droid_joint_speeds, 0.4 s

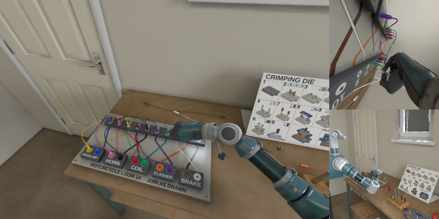R joints 42 38 -56 104 97 -40 -118, 530 61 940, 69 56 -46, -63 78 1, 0, tips 16 35 106, 19 55 108, 7 45 63, -10 44 56, -22 42 50. Torso joints 705. Base. Camera 133 17 1431, 70 18 -69, 24 -97 0

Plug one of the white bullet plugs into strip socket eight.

[0.00, 0.00, 0.00, 0.00, 0.00, 0.00, 0.00, 1.00, 0.000, 0.000, 0.000, 0.000, 0.000, 0.000, 0.000, 0.000, 0.000, 0.000, 0.000, 0.000, 0.000, 0.000, 0.000, 0.000, 0.000, 0.000, 0.000]
